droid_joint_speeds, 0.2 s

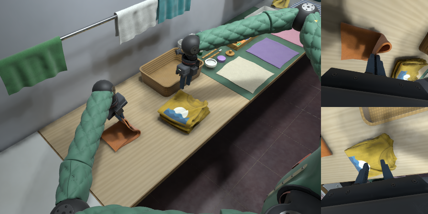R joints 107 46 -109 108 102 -75 60, 749 -179 172, -1 9 -100, 0 -100 -9, 34. L joints 81 41 -82 93 94 -79 50, 849 141 107, 0 -30 -96, 0 -96 30, 4. Torso joints 613. Base. Camera 144 620 1027, 48 -51 -71, -71 -70 2

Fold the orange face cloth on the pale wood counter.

[0.00, 0.00, 0.00, 0.00, 0.00, 0.00, 0.00, 0.69, -0.19, 0.18, 0.14, 0.00, 0.17, 0.24, -0.27, 1.00, -0.004, 0.000, 0.000, 0.00]
